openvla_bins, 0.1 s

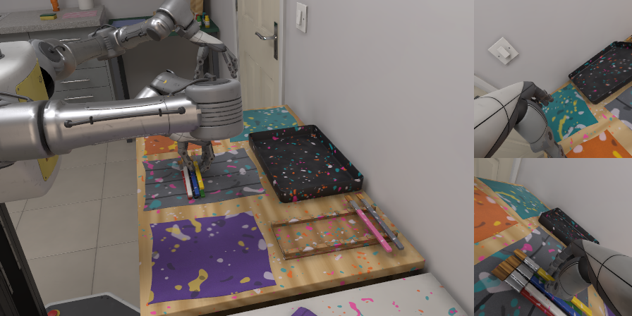R -114 23 1166, 4 87 49, 95 -19 26, 8, tips 17 39 134, 24 64 135, 7 62 135, -11 61 132. L -71 -266 1326, 4 87 49, -97 14 -18, 104, tips 9 10 133, 25 -112 135, 7 -113 135, -11 -113 131. Base. Camera 1427, -4 -87 -49

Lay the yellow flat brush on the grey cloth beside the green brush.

128 128 128 128 127 128 0 128 124 129 128 130 129 128 129 128 128 130 128 128 128 128 128 128 128 255 128 128 128 128 128 128 128 128 128 128 128 128 128 128 128
